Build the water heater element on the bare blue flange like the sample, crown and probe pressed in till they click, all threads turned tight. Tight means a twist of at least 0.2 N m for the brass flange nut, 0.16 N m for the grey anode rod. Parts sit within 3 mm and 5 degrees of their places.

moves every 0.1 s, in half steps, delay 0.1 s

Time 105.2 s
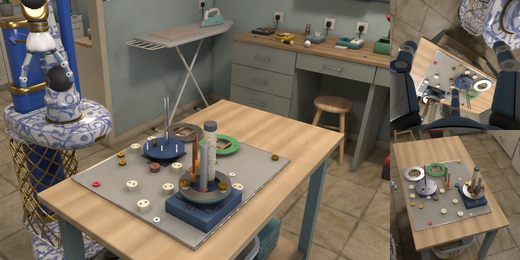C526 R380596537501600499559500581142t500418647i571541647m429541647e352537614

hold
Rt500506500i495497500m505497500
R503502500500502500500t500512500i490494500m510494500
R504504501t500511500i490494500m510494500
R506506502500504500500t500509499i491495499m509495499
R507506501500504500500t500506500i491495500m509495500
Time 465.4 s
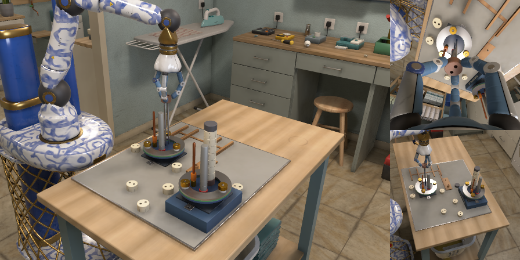C526 R476618551491600497577505436032t500475647i519511645m477513647e402542565

R509536502486500538500i499500500
R509534502484500541500i499500500
R510534503484500541500
R512538505485500540500
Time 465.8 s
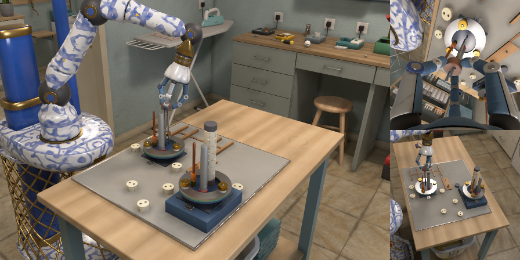C526 R476625551462592486573520435033t500474647i518511645m476512647e421551569

R510544503486500535500
R507550501
R504554498499500502500i501499500m506499498
R503558497502500494500
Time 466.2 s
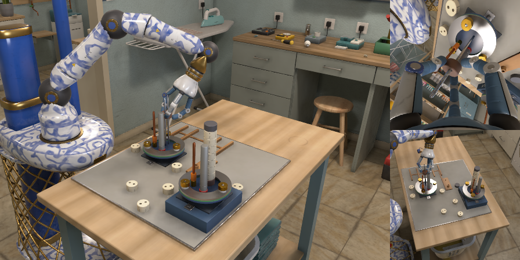C526 R477636551449584481569527433034t500473647i518511645m475512647e431560571

R503562500
R503564500
R501560498
R501548498
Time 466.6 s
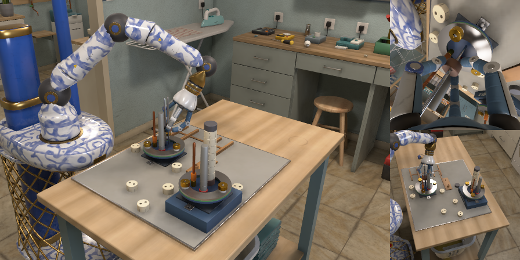C526 R477649551450584481570527433034t500473647i519510645m476513647e434563571

R503534500
R503518500
hold
hold
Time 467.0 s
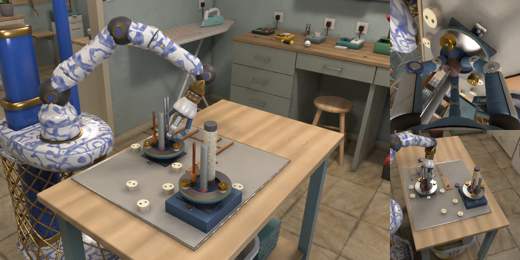C526 R477654551450584481570527433034t500473647i519510645m476513647e436565571

hold
Rt500503499m502499499
Rt500501500m501500500
R501498498t500499500i501501500m499500500
R504492498t500498500i502501500m499501500
R515476504t500498500i503502500m498501500
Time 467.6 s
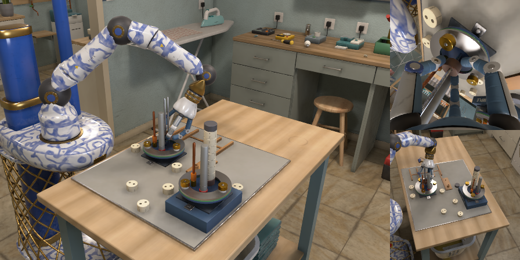C526 R477654551450585481570526433037t500471648i520510645m475513647e436565571

R528460508t500498499i503502500m497502500
R538460498t500498499i504502500
R542468478501498498500t500499499i504503501m499501500
R534488445507494495500
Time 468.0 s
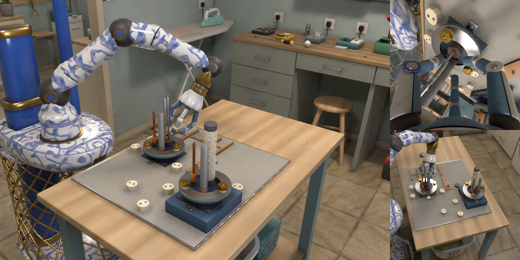C526 R485645550451585481571526434044t500468647i524513645m473515647e438568569

R518506413511492491500t500501500i503502501
R498518391512488486500
R479524383514484483500i501501501
R459526384515482479500
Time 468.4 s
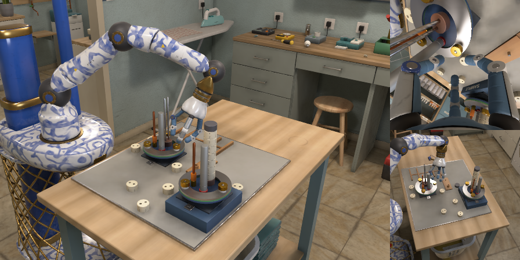C526 R486649528460591486578525443046t500469647i526515646m473515647e436566558

R441526390515482476500
R421528404515484473500
R408530417516484472500
R400530426515484470500
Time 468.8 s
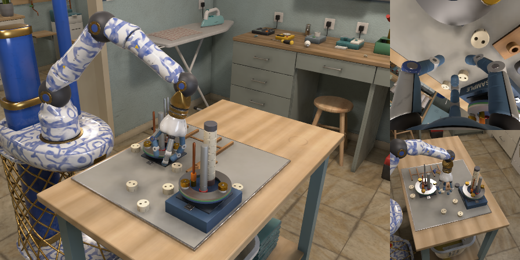C526 R473655509477597492587517454046t500469647i527515647m473515647e426558549

R399528433512486471500
R413524448511488475500
R436518461508490481500
R466508479
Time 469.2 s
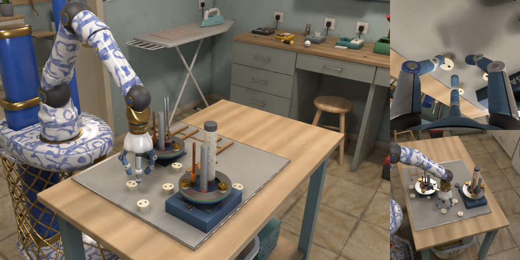C526 R452661495499600500594500465046t500469647i527515647m473515647e406548539

R490502494
hold
R501500498500500500500
hold
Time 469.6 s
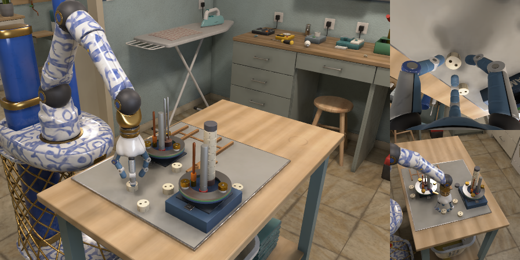C526 R451661494500600500594500466046t500469647i527515647m473515647e405548539

hold
R498514499
R497526495
R498528496
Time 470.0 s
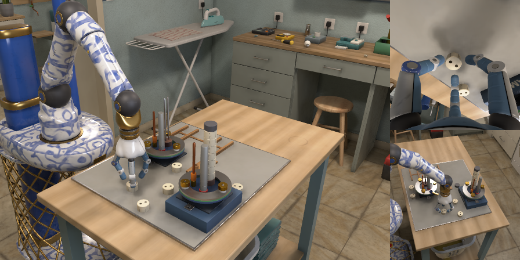C526 R451663493500600500594500466046t500469647i527515647m473515647e406549538

R498522499
hold
hold
R500500500
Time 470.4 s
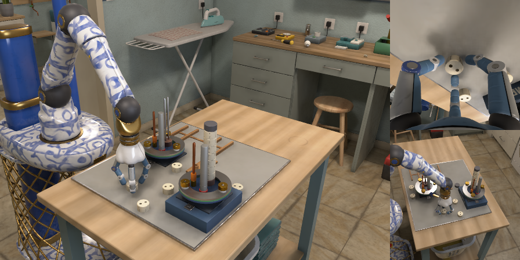C526 R451667493500600500594500466046t500469647i527515647m473515647e408550536

hold
Rt500503500i497499500m503499500
Rt500505500i495497500m505498500
Rt500505500m505497500
Rt500505500i495497500m505497500
Ri498499500m502498500
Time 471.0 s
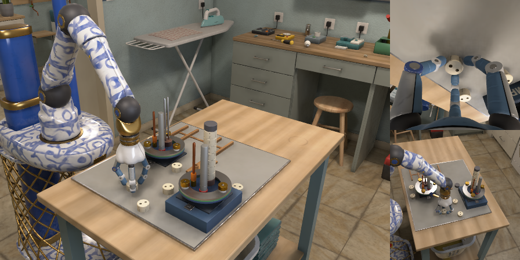C526 R451667493500600500594500466036t500474647i522513647m477513647e408550536

Rt500504499i495497498m505497498
Rt500507497i491495496m509495496
Rt500509496i489493494m512493494
Ri490494495m511494495
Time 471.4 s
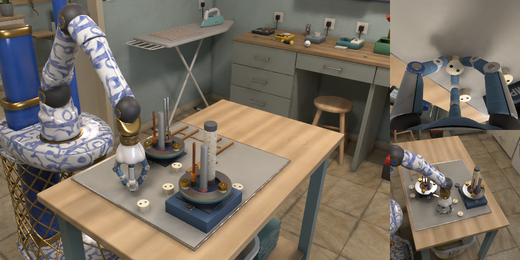C526 R451667493500600500594500466032t500476647i520512646m479512647e408550536

hold
Ri490495496
Rm510493496
hold
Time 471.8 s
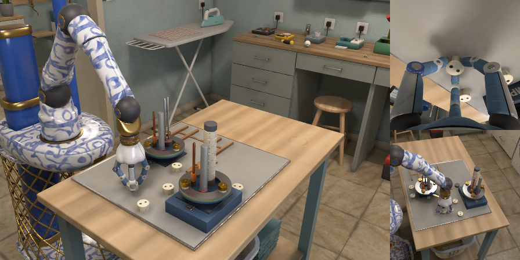C526 R451667493500600500594500466031t500476646i520511646m480512646e408550536

R499496502
R499474502t500506498i492495497m509494497
R503448505499504502500i493496498m508495497
R513434524499524502500
